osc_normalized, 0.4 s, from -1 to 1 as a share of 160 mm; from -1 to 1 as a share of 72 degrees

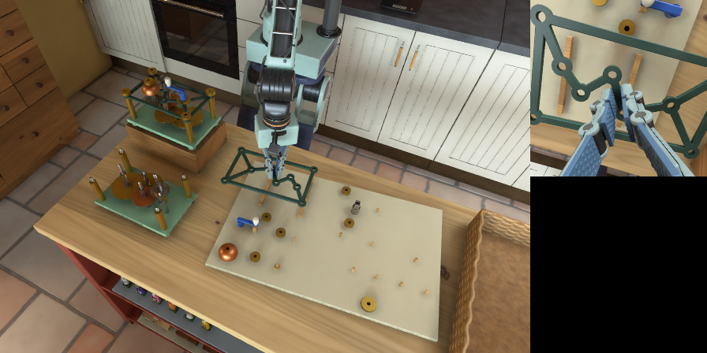R 534 205 955, 0 0 -100, 58 -81 0, 9. Base. Camera 1120 446 1703, -58 -26 -77, -43 90 1

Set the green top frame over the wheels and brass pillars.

[0.408, -0.475, 0.232, 0.002, -0.001, -0.022, 1.00, 0.000, 0.000, 0.000]
